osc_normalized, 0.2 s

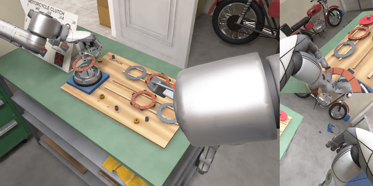R 535 -317 304, 0 0 -100, 100 0 0, 104, tips 9 -10 133, 25 112 135, 7 113 135, -11 113 131. L 618 315 115, 17 -17 -97, -97 16 -20, 4, tips 17 -36 122, 19 -65 123, 7 -48 74, -11 -44 65. Camera 283 -392 659, 45 55 -71, 76 -65 -2

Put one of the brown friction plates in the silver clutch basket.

[0.000, 0.000, 0.000, 0.000, 0.000, 0.000, -1.00, 0.000, 0.000, 0.000, 0.000, 0.000, 0.000, 0.000, 0.000, 0.000, 0.000, 0.000, 0.000, 0.003, -0.004, -0.062, 0.002, -0.019, 0.041, 1.00, 0.000, 0.000, 0.000, 0.000, 0.000, 0.000, 0.000, 0.000, 0.000, 0.000, 0.000, 0.000]
